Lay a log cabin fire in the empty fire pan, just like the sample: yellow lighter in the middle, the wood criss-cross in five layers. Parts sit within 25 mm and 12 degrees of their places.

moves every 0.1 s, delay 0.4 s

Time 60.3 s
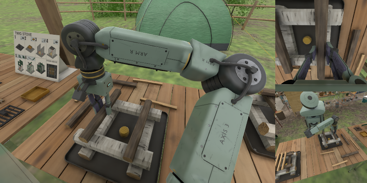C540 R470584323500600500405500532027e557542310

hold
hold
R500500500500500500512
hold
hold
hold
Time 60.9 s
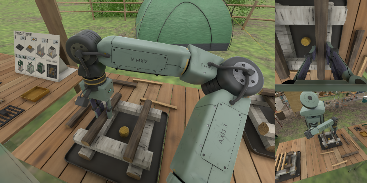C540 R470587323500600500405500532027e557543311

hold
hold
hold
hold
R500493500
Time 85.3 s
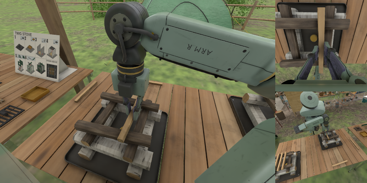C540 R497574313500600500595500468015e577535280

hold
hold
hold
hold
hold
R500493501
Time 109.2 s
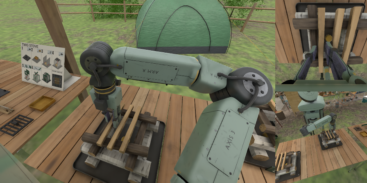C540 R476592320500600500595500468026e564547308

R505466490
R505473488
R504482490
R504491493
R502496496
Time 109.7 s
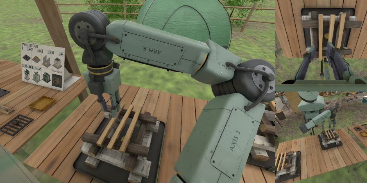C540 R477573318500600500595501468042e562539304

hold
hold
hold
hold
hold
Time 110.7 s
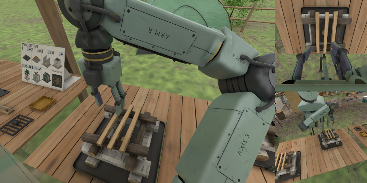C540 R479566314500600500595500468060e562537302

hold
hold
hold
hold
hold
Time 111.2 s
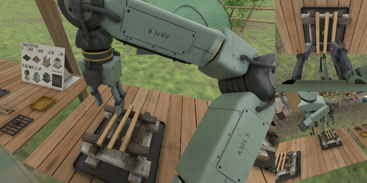C540 R479566314500600500595500468060e562537302

done
